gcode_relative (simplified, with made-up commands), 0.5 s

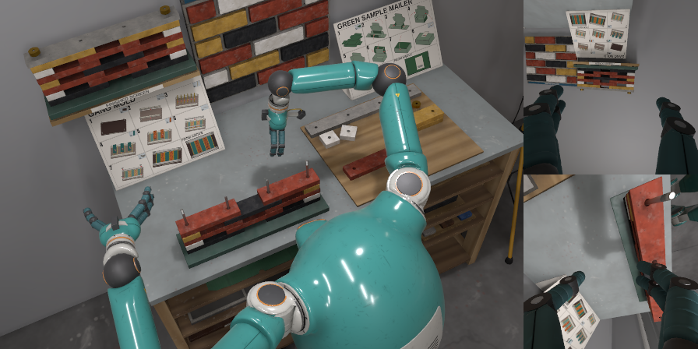R 485 -170 241, 12 11 -99, -83 56 -3, 73, tips 0 -46 145, 12 44 147, -12 44 147. L 434 348 459, 88 -41 -24, 42 91 0, 126, tips 0 75 145, 12 -74 147, -12 -74 147. Base. Camera -426 519 1421, 54 -37 -76, -65 -75 -10

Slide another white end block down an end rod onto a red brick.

T1 G91 G1 X-2.3 Y-136.1 Z-37.3 A3.7 B-2.2 C-8.1 S73.3
